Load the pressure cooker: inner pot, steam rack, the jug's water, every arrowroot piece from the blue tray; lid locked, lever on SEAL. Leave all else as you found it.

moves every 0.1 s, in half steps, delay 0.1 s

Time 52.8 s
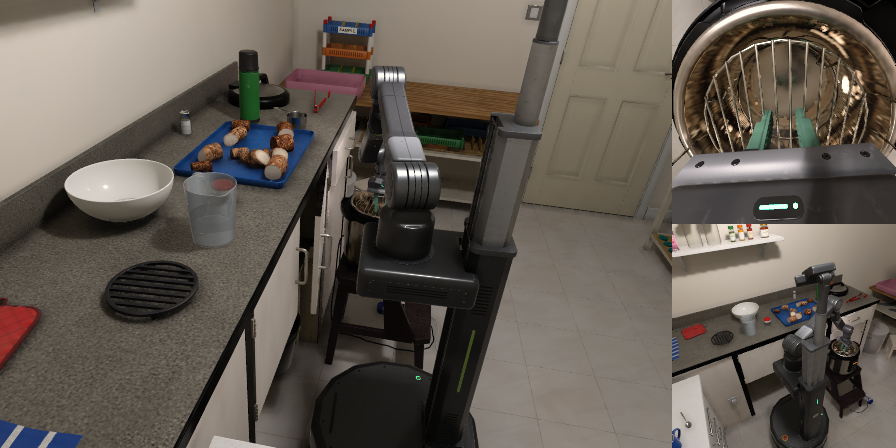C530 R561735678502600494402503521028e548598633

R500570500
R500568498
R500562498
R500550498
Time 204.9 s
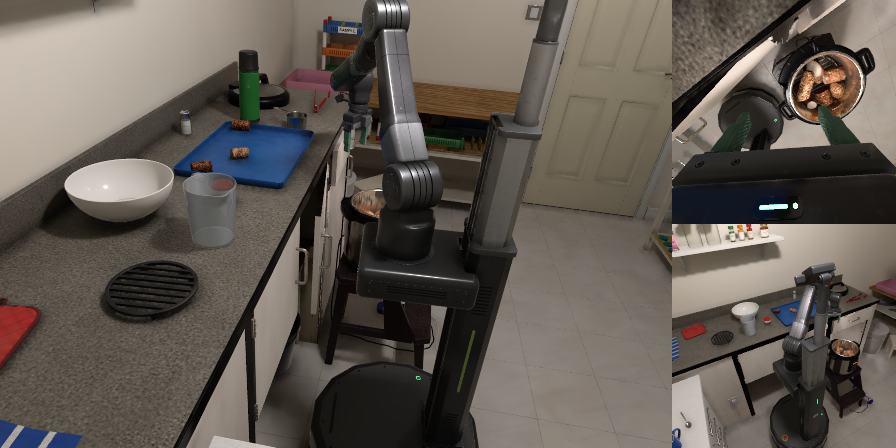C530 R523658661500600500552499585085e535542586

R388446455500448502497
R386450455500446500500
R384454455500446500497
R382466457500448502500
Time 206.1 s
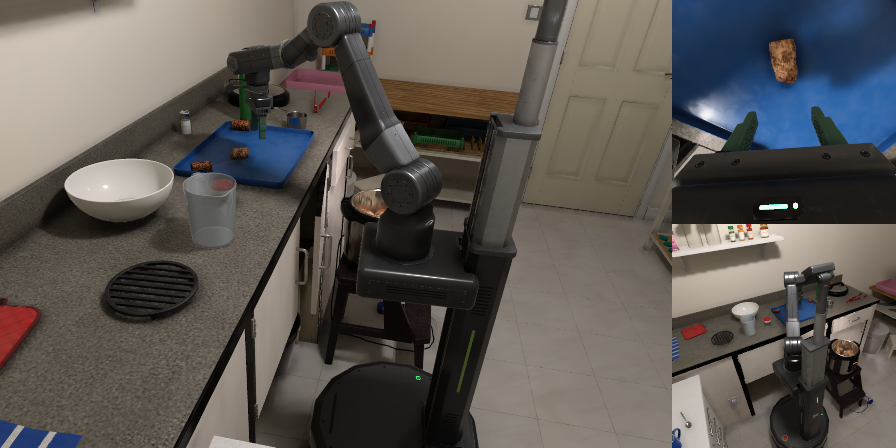C530 R444643632501600500452500588070e501549570

R454502482500492502500
R480500490
R496498496500500502497
hold
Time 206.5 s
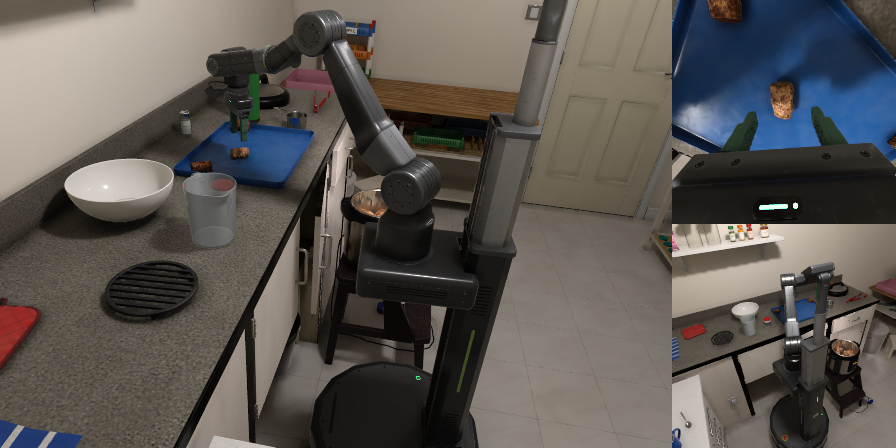C530 R435644629500600500447500585070e498552570

R502498498500500500500
R502498498
hold
hold
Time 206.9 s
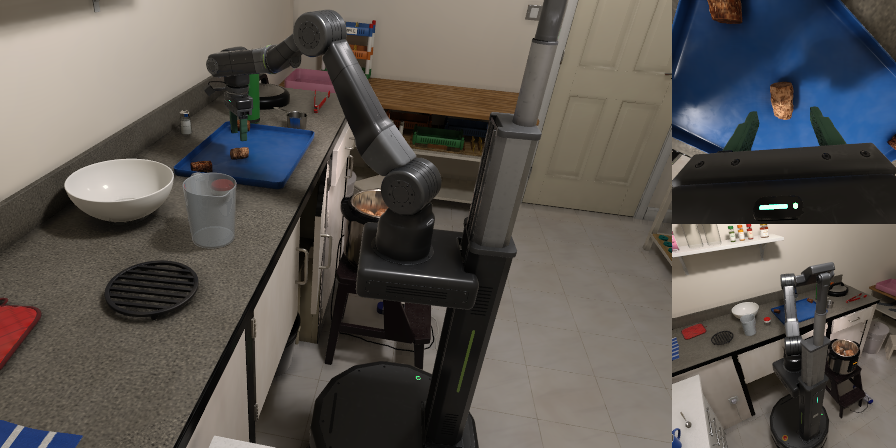C530 R435644629500600500447500585067e498552570

hold
hold
R504496498
hold
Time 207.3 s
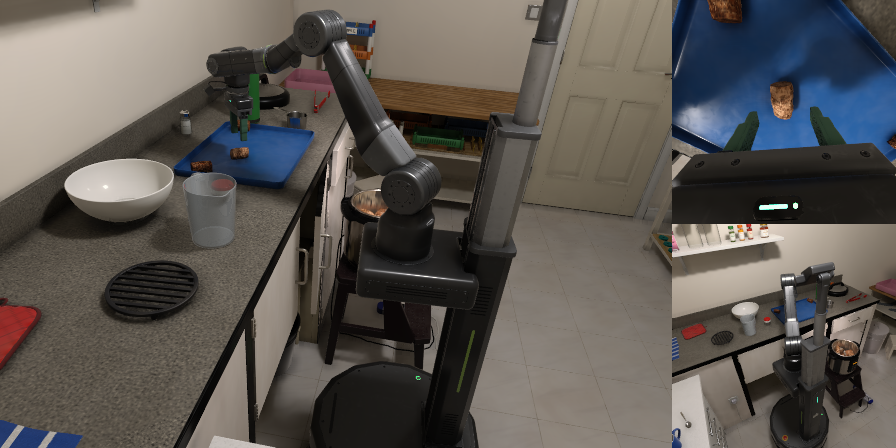C530 R435644629500600500448500585067e498552570

hold
hold
R502522498
R502548496
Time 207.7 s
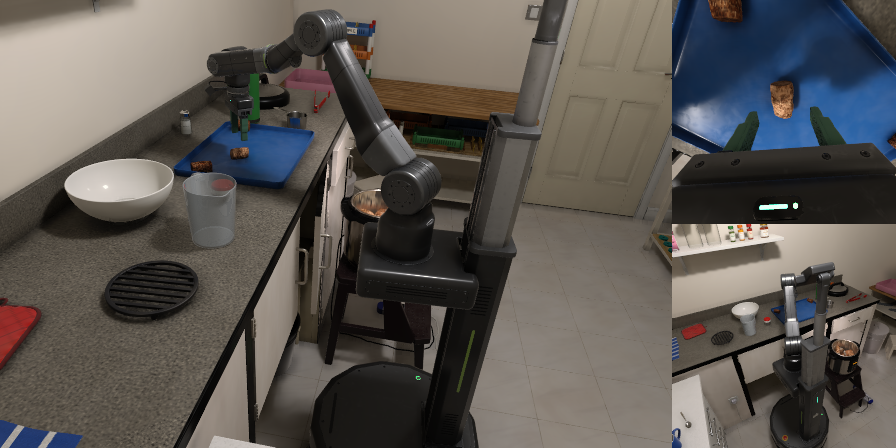C530 R435644630500600500448500585067e498552570

R500562498
R500560498
R502550498
R504536498
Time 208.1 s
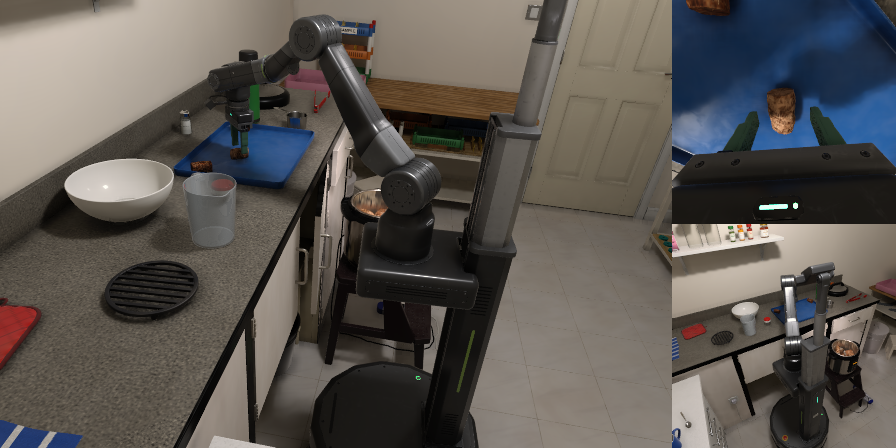C530 R435657629500600500448500585067e494556572

R504516498
R502502498
hold
R500498496500500500497
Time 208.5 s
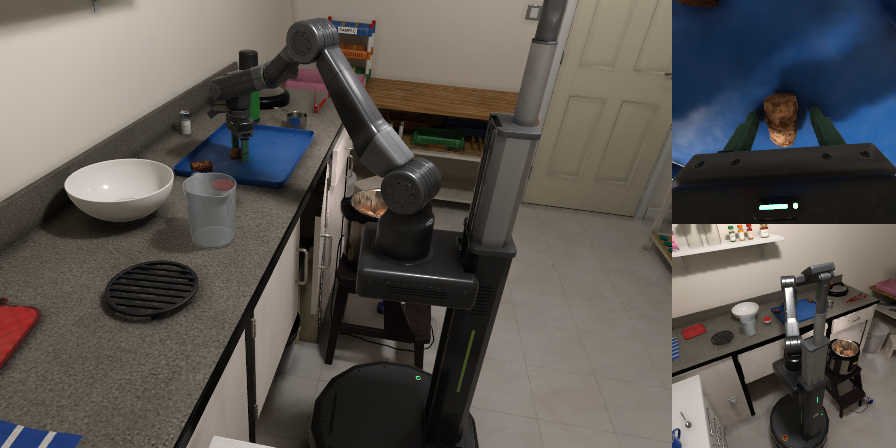C530 R435661629500600500448500585067e493557573

hold
R502498498
hold
hold
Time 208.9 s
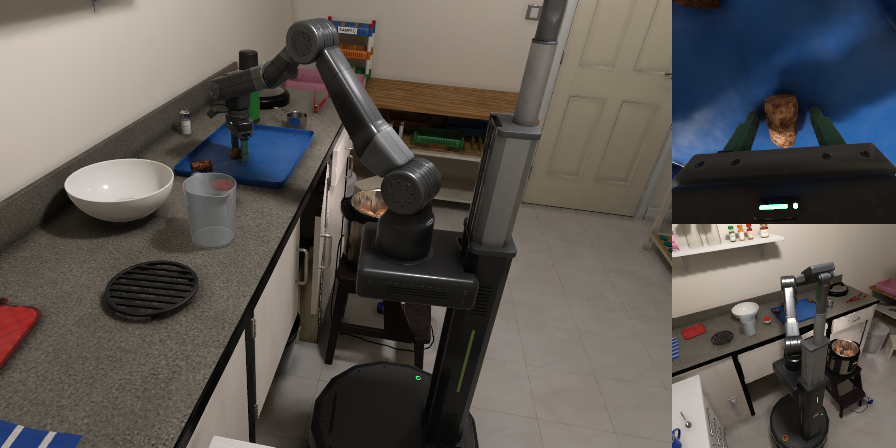C530 R435661629500600500448500585064e493557573

R502498498500500500497
hold
R502498498500500500497
hold
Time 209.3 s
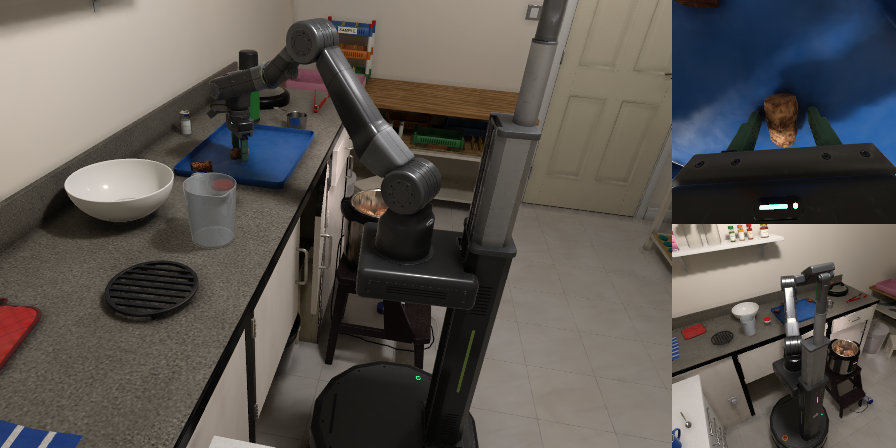C530 R435661629500600500448500585058e493557573

R502498498500500500497
hold
R502498498500500502497
hold
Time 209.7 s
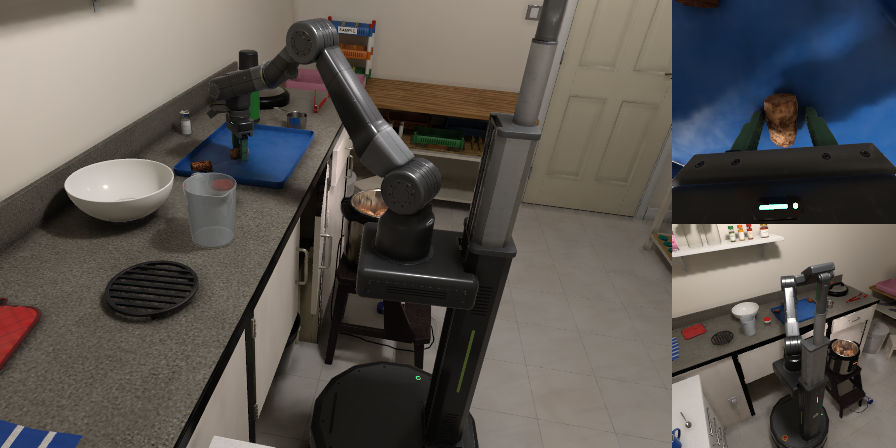C530 R435661629500600500448500585052e493557573

R502498498500500500497
hold
R500498496502500500497
hold
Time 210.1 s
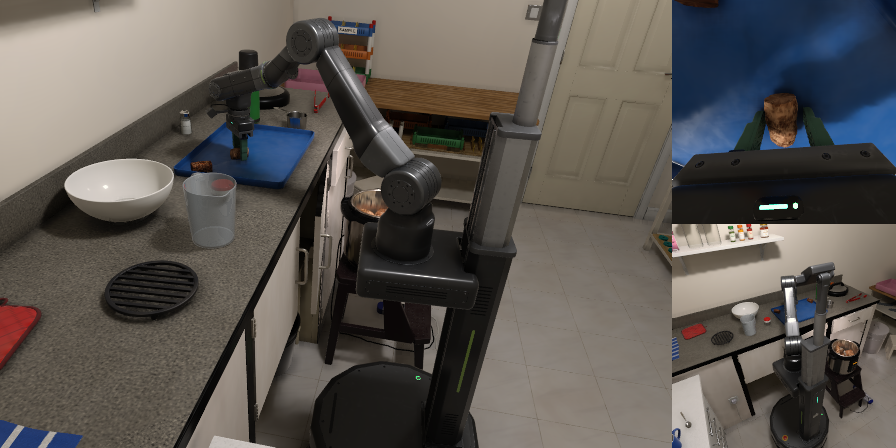C530 R435661630500600500448500585046e493557573

R502498498500500500497
hold
R502498498500500500497
hold
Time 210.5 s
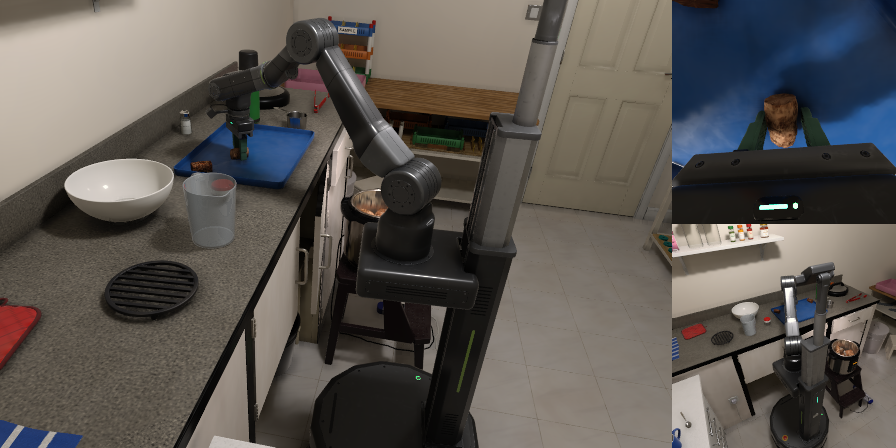C530 R435661629500600500448500585040e493557573

R502498498500500500497
R502498498
R502498498500500500497
hold
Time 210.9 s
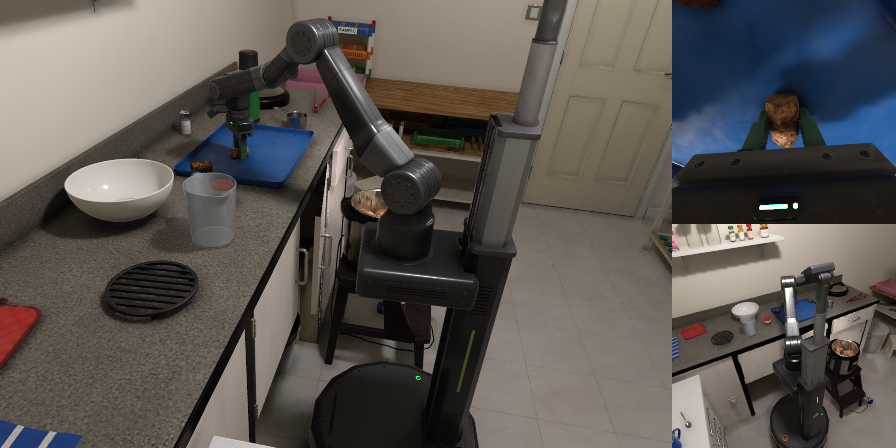C530 R435661629500600500448500585036e493557573

R502498498500500500497
R502498498500500500497
R502498498500500500497
hold
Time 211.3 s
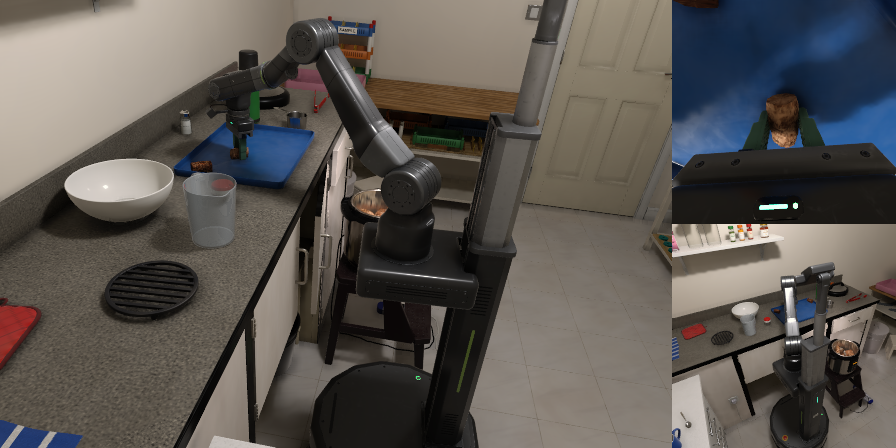C530 R435661629500600500448500585035e493557573

R502498498500500500497
hold
R502484498
R502462498
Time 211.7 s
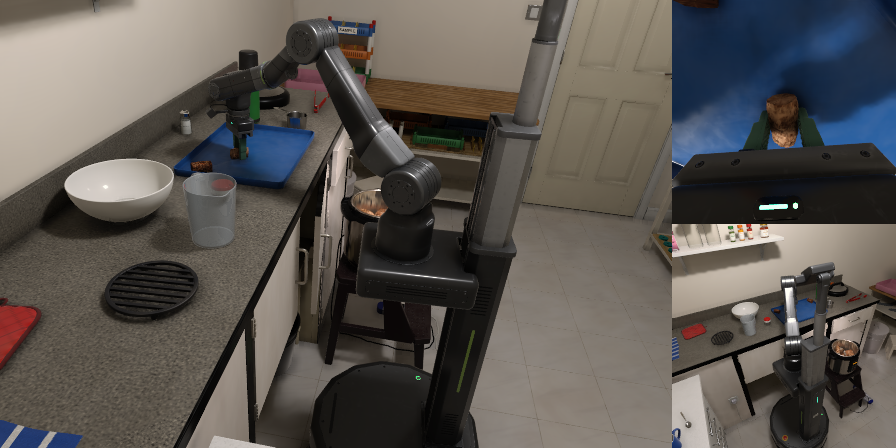C530 R435661629500600499448501585034e494557573

R506446498502502502500
R512440500502504500500
R532444510500510500500
R560450524500518500500
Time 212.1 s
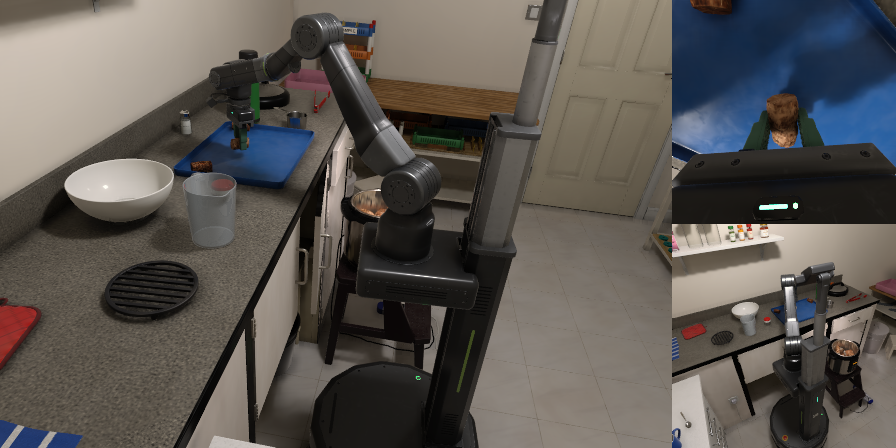C530 R437649630500600500450500586034e499552571

R590460536500524500500
R610472543500530500500
R620484545500536500500
R622492547500540500500
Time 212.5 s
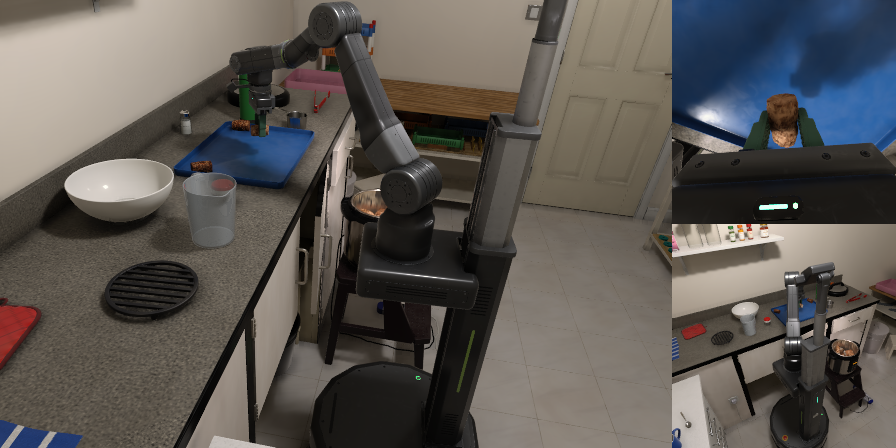C530 R458642639500600500468500595034e512544573

R620496549500540500500
R620500549500542498500
R622508547500544498500
R620518549500544500500
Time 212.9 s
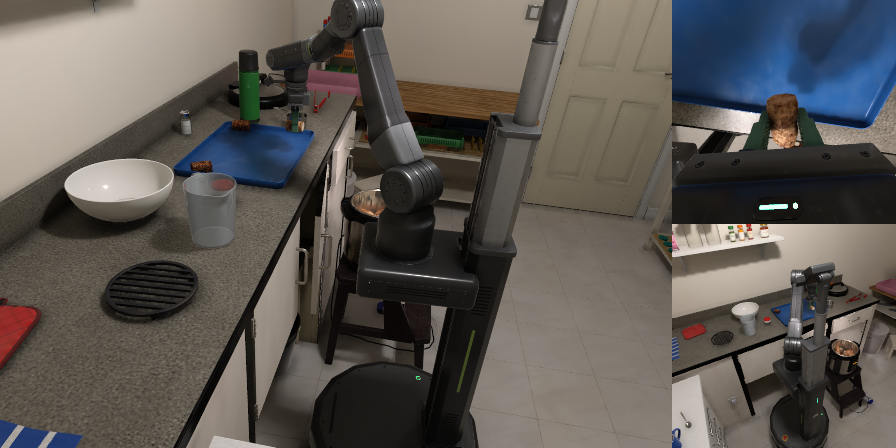C530 R484642650500600500500500600034e524541578

R616528551502546500500
R612540551502546498500
R606552551500546498500
R600562552500546500500
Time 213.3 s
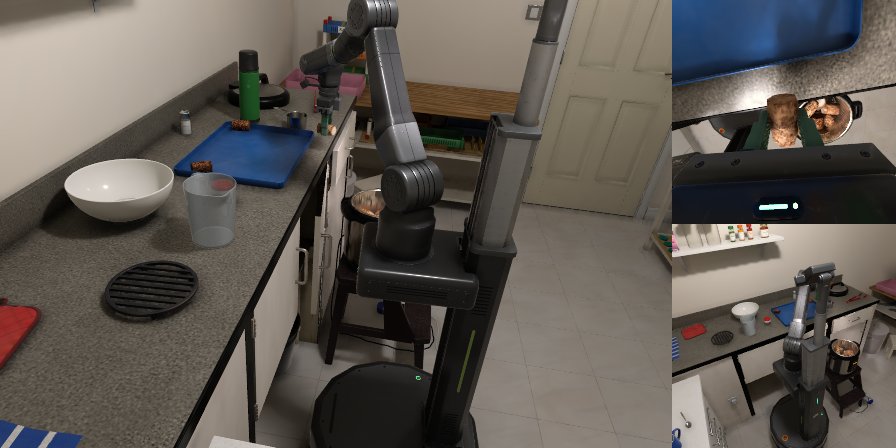C530 R510650663500600500535500594034e532544588

R596570552500544500500
R590576550500542498500
R584580552502542498500
R582584552502540500500
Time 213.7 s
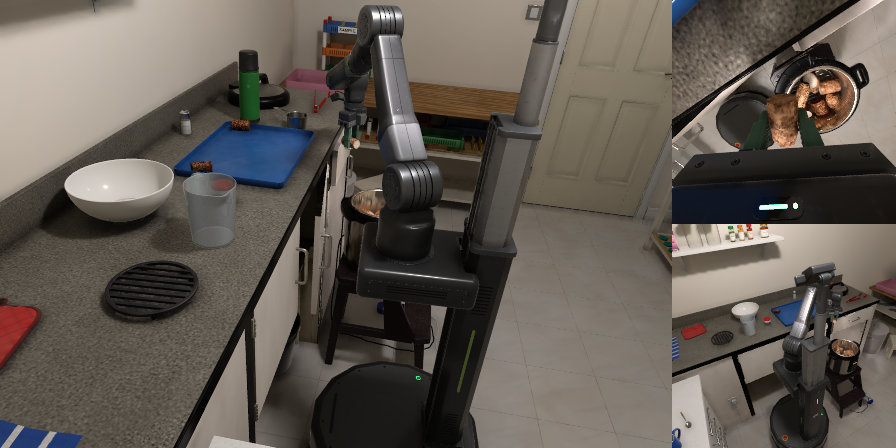C530 R530667675500600499564501577034e538554603

R580588550500538500500
R576592548500536500500
R572592548502532500500
R572594548502530498500
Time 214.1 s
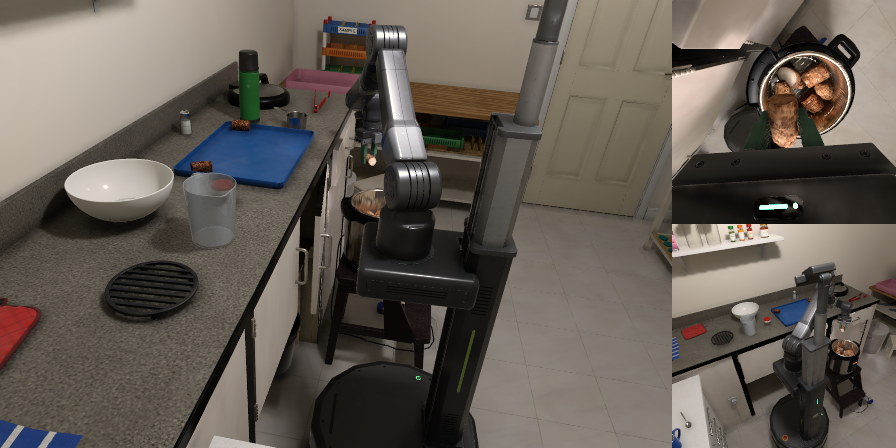C530 R548687686499600499584501555034e545570618

R566598546502528498500
R560604540500526500500
R548598532500520500500
R530588520502514500500
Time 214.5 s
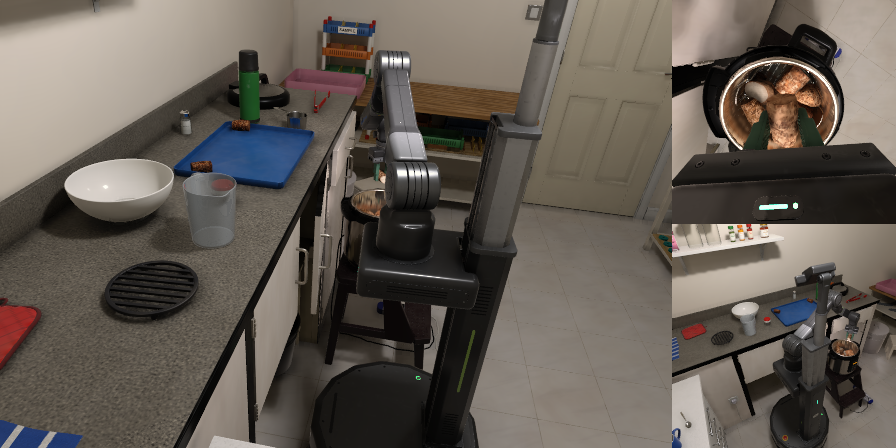C530 R562710696500600499593501536034e552590630

R514580510502508500500
R504578502
R500568498
R498550498
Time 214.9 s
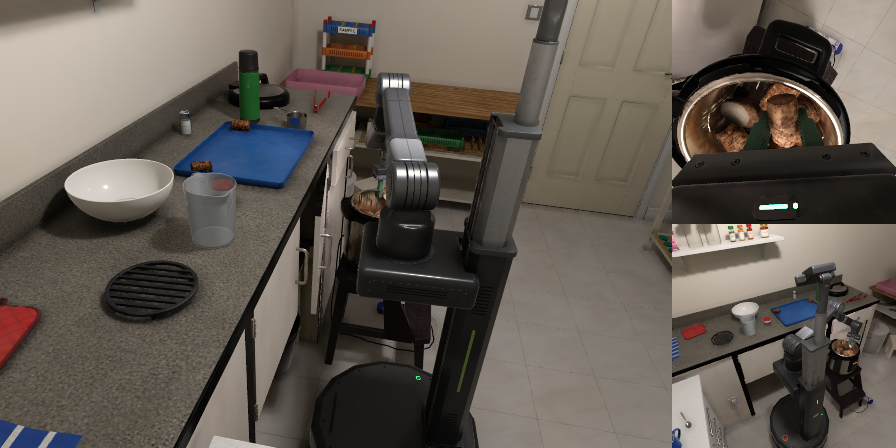C530 R565728698500600499595501531034e553605635

R500536498
R500530500
R500524498500500500512
hold
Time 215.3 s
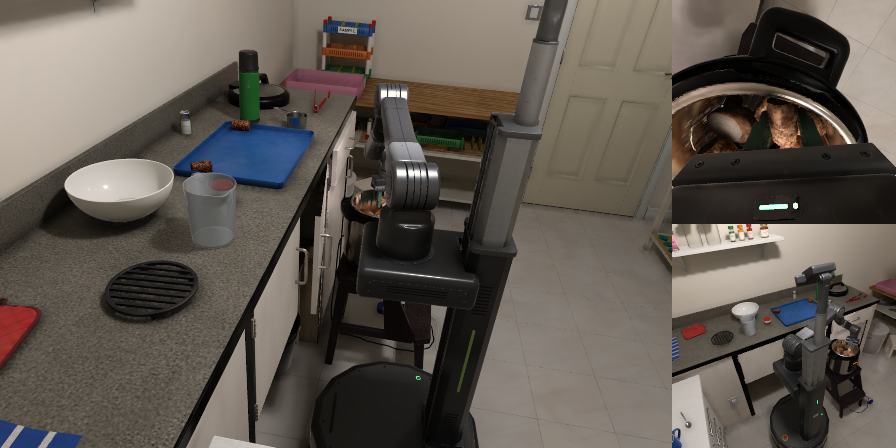C530 R565737698500600499595501532034e553611636

hold
hold
hold
hold
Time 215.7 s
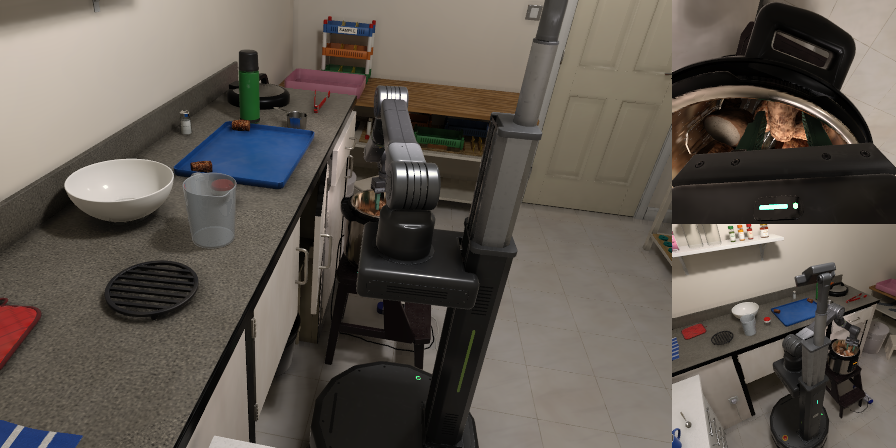C530 R565737698500600499595501532046e553611636

R500488498
R500470498
R498446496502502500540
R494426490502502500540
